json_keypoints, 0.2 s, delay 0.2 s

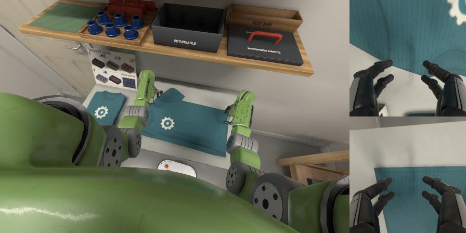R 571 -267 72, 0 0 -100, -100 0 0, 64, tips 18 -40 147, 18 40 147, -18 40 147, -18 -39 147. L 573 329 71, 0 0 -100, -100 0 0, 63, tips 18 40 146, 18 -40 146, -18 -39 146, -18 39 146. Base. Camera 96 17 868, 43 12 -90, 27 -96 0
{"right": {"points": [571.4, -266.9, 191.8, 612.8, -266.5, 71.6, 528.8, -266.6, 72.0], "thumb": [18.2, -40.1, 146.7], "index": [18.4, 39.8, 147.0], "middle": [-18.4, 39.9, 146.5], "ring": [-18.4, -39.3, 146.8]}, "left": {"points": [573.7, 329.0, 191.2, 531.5, 328.9, 71.4, 614.9, 328.6, 71.0], "thumb": [18.5, 39.6, 146.4], "index": [18.4, -39.8, 146.4], "middle": [-18.4, -39.4, 146.3], "ring": [-18.4, 39.4, 146.4]}, "base": [0.0, 0.0, 0.000]}

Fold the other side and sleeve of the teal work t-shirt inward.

{"right": {"points": [570.8, -267.2, 178.3, 612.5, -266.9, 58.1, 528.2, -266.9, 58.5], "thumb": [18.2, -40.3, 146.7], "index": [18.4, 40.2, 147.0], "middle": [-18.4, 39.6, 146.5], "ring": [-18.4, -39.7, 146.8]}, "left": {"points": [572.8, 328.7, 178.0, 530.3, 328.6, 58.1, 614.4, 328.3, 57.9], "thumb": [18.5, 39.8, 146.4], "index": [18.4, -40.4, 146.4], "middle": [-18.4, -39.7, 146.4], "ring": [-18.4, 39.8, 146.4]}}
